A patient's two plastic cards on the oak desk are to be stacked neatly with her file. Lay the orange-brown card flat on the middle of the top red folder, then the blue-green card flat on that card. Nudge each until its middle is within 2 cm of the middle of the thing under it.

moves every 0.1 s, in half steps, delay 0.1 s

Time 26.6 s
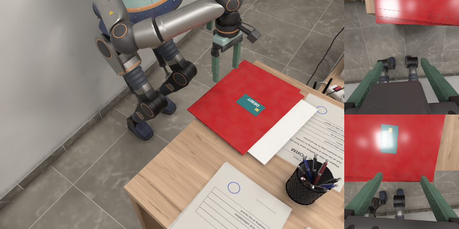C553 R540652403508599491425500433080e468615402 L535635448500600499440499420080e562573515

done
